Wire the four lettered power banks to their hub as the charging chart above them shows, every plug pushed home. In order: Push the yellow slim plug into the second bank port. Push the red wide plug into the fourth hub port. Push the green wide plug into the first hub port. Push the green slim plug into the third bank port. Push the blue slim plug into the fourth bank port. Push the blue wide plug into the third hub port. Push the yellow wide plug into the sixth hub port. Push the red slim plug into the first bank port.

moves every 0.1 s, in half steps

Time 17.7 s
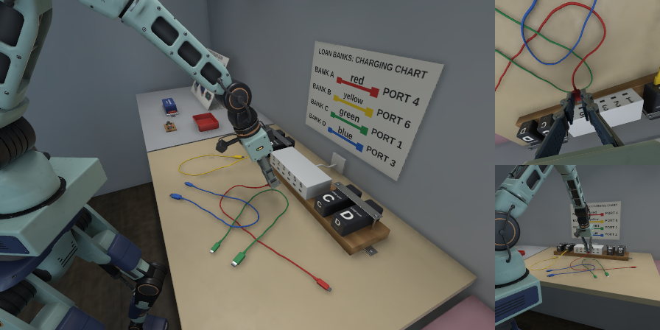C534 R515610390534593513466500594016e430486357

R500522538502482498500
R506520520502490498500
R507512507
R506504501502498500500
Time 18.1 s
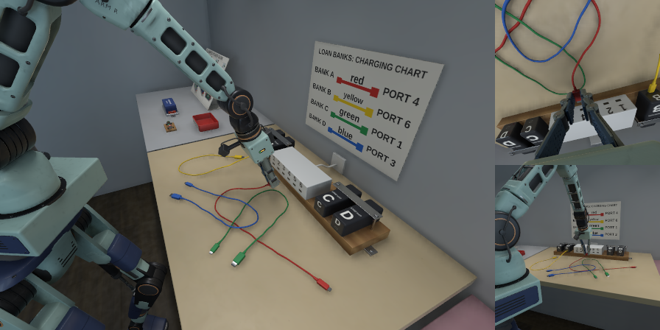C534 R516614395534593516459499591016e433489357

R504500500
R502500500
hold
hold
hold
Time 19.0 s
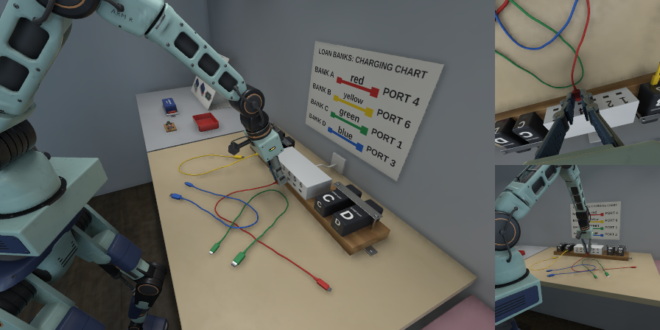C534 R522614397533593516459499591016e437493357

R513502507
R513504505
R515502507
R519500508
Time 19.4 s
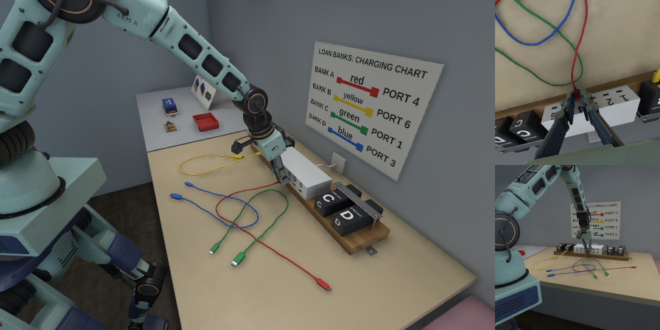C534 R524614398533593516459499591016e439495358

R525500510
R525500512
R521500510
hold
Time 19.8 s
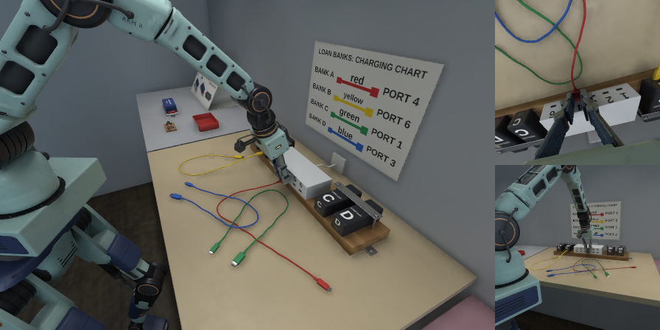C534 R525614399532594516459499591016e440496358

R508502503
R500500500
R498500498
hold
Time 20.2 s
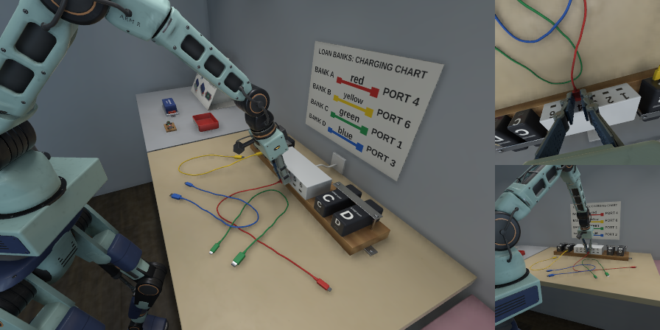C534 R525614399534593516459499591016e439495358

hold
R500500500500500500510
R500500500500500500507
hold
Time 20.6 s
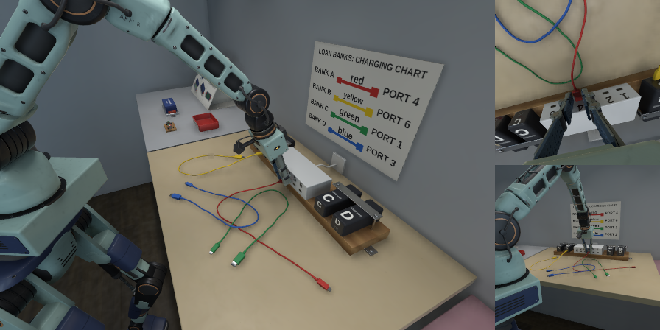C534 R525614399534593516459499591023e439495358

hold
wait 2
R491484495
R485468489500504502512
R480460480505524508500
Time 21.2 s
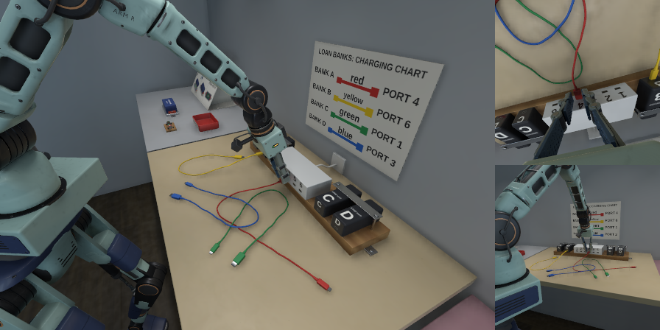C534 R523611397534593516460499592023e437492357

R477464472508546515500
R477472466510554519500
R476480460510556519500
R476490456508556519500
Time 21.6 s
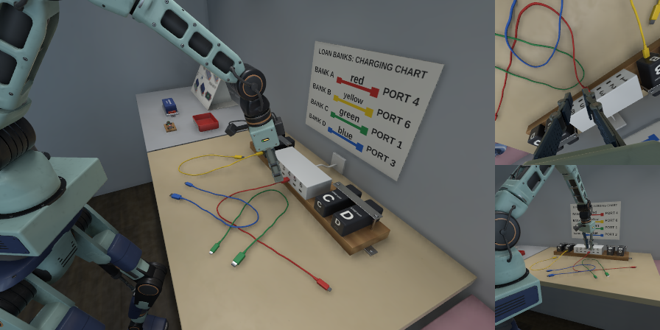C534 R518604390527596511498489599031e431487358

R476496456506558518500
R477500454504558516500
R477502452504558516500
R479504452501556514500e498500500
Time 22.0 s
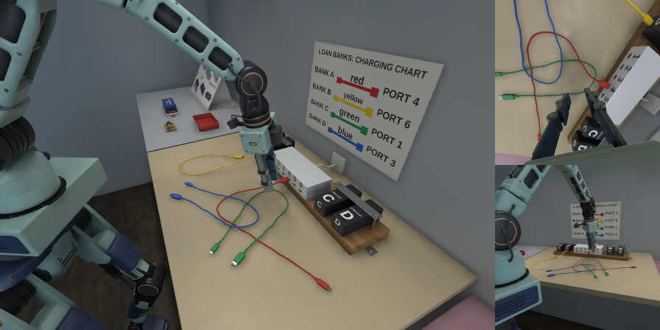C534 R513604380518598505542487590035e430486360

R479504454501556514500e500500502
R477504454499558512500e501500508
R477504454497560512500e499500510
R477504452497558510500e501502510
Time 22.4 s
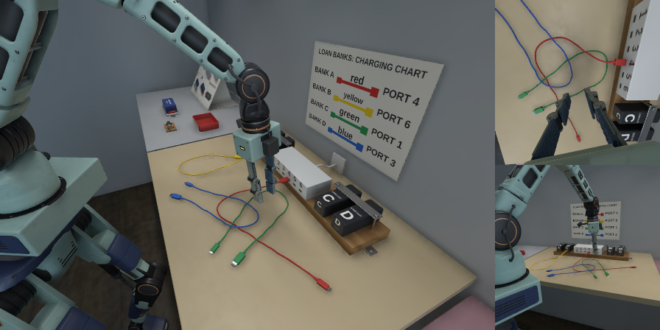C534 R508605370510600499578493562035e429486361

R479502452497558508500
R479504454495558509500
R477504454493558509500
R479506454493558507500
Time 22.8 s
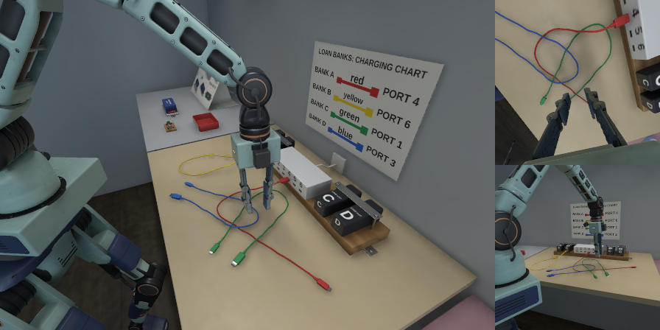C534 R503605359502600493597500523035e430486363

R479508454490558505500
R478512456490556505500
R478516456488558505500
R480520456486558503500
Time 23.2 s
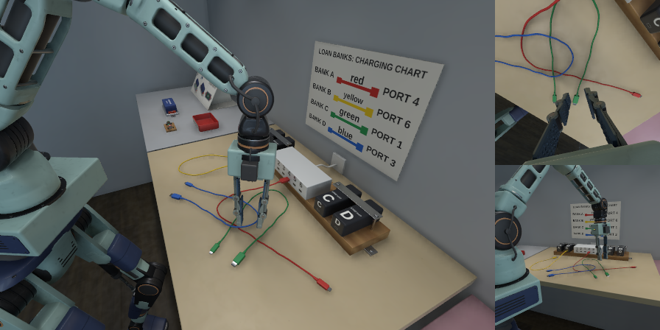C534 R498608349493599488597504478035e432489366

R482526460486556503500
R483528466486552501500
R485526473488544501500
R490520483492528501500
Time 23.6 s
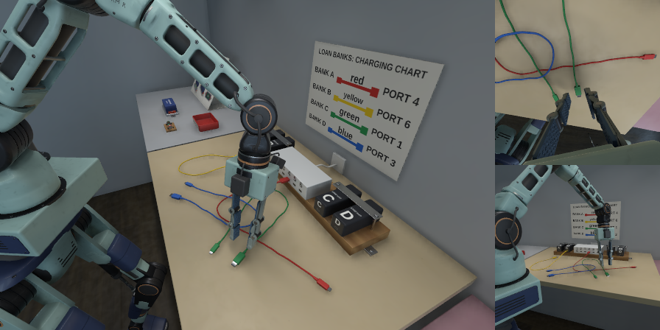C534 R495614342486597482582502442035e436494370

R495514488496514498500
R497508494498506498500
hold
hold
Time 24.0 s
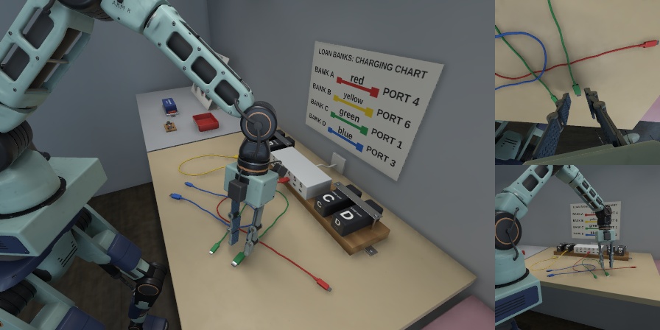C534 R494616340485597481577500436035e437495370

R500520498500498500497
R498540496
R498542496500500500500
R498532496
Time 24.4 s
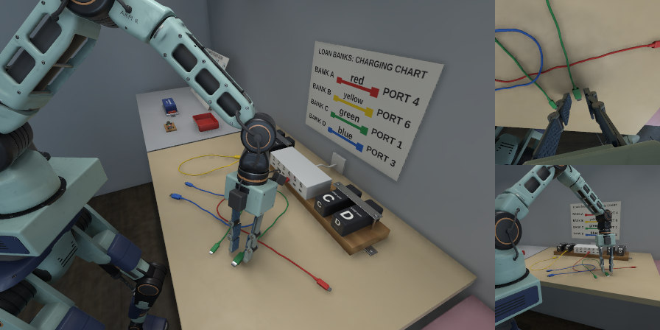C534 R494622340485597481577500437032e440498370

R498524498500500500500
R498518500
hold
R500508500500500500490
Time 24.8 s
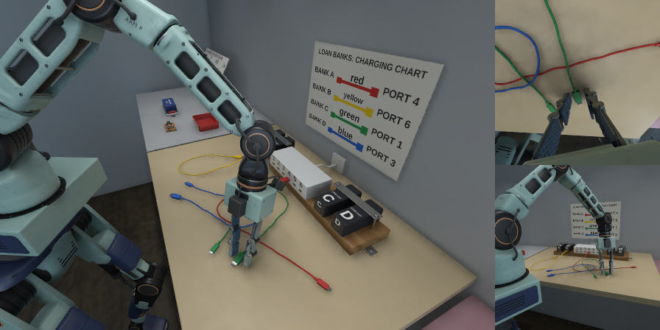C534 R493625339485597481577500437032e441500370

R500508500500500500490
R500508500500500500490
R502508500500500500474
R502506500
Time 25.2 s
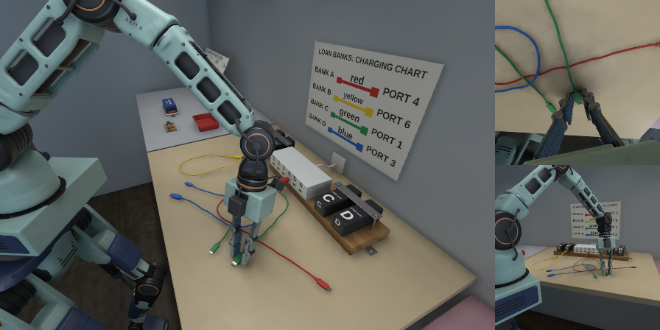C534 R494625339485597482577500437017e441500370

hold
hold
hold
hold
hold
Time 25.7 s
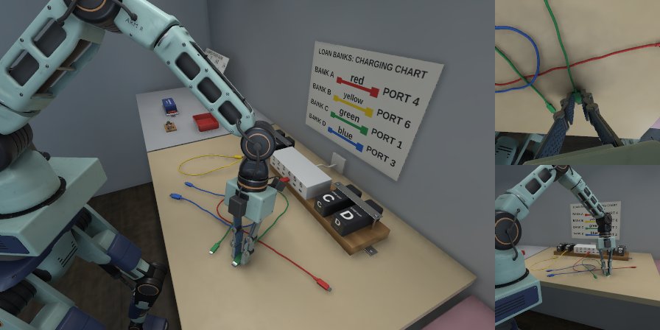C534 R494625339484597481577500437016e441500370

R498492504502496500500
R497476508504490500500
R493462513508472499500
R489458515512454501500
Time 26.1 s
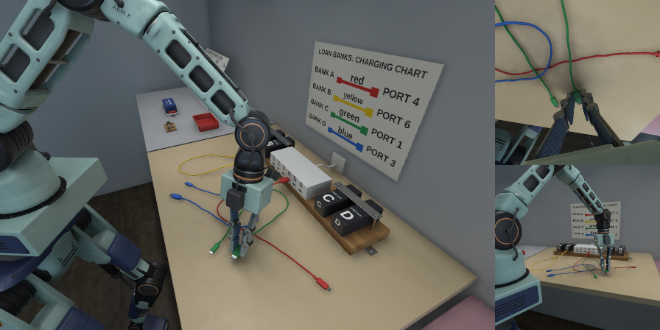C534 R492620341488598483586502449016e438495369

R490460519512446499500
R488462523512444499500
R485468530512444499500
R483474532512444499500
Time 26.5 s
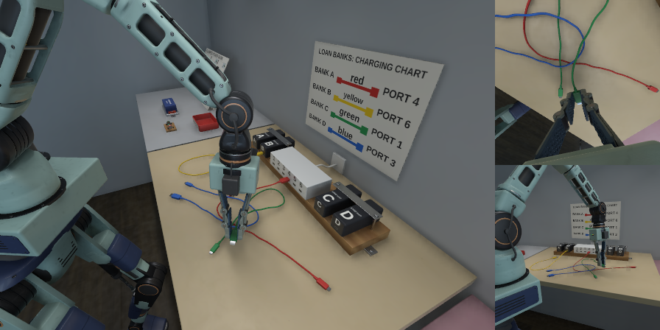C534 R489612347495599488599504490016e429486364

R483478536510444497500
R481484536510446495500
R480490538508446495500
R480494540508444495500
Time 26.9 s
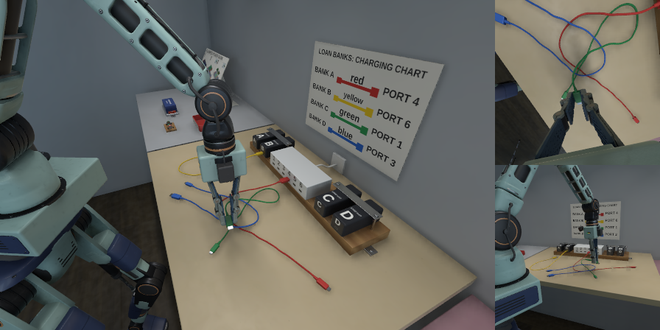C534 R485609355503600494595499532016e420479361

R480498542505444493500
R480500540505444491500
R480500540505444491500
R480498542503444492500
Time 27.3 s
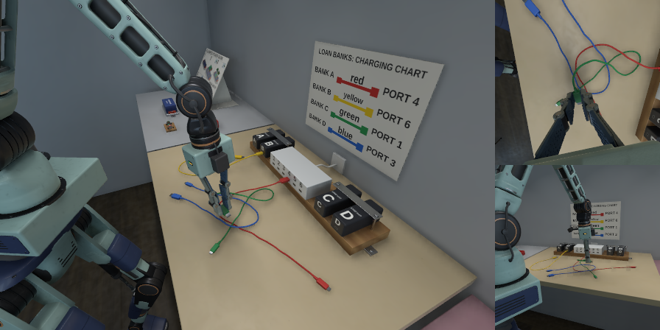C534 R481609364511599500572492568016e414476358

R480498542501444490500
R480500542501444488500
R480500540499444488500
R480500540497444488500
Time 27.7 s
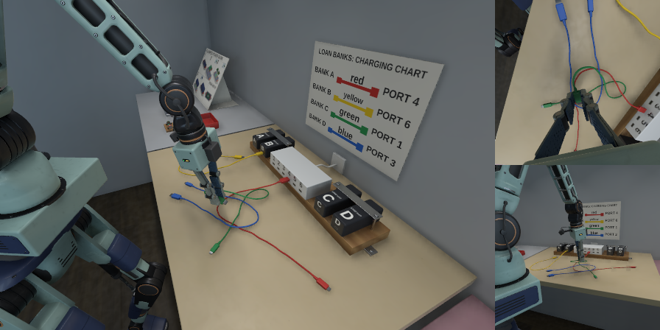C534 R476609373519598505537488592016e409473357

R480500542497444488500
R482500542497446486500
R488500541496448484500
R492500543494446484500
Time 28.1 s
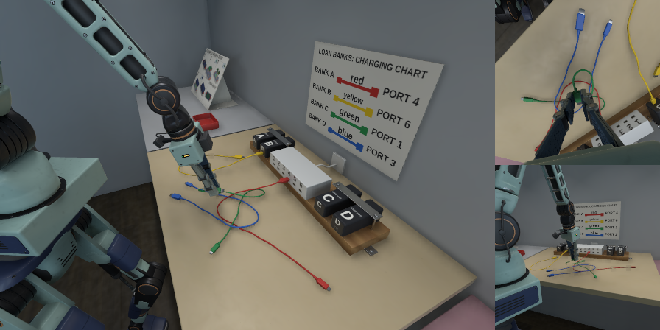C534 R473609382526596511495490599016e406471356

R498500544492446485500
R507502548492448485500
R525502554493462487500
R545502564495476490500
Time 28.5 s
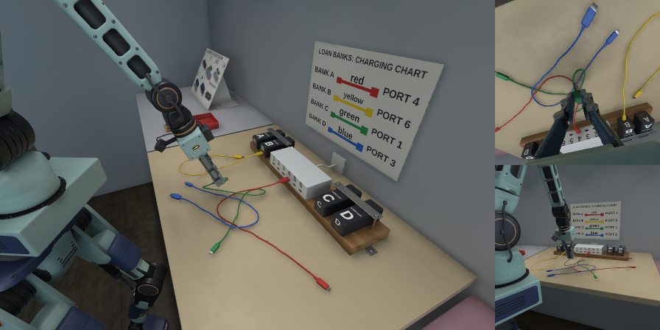C534 R477609393532593515461498592016e407472359

R563502566498490496500
R577502563
R585502564e559536526
R583506562e557540527
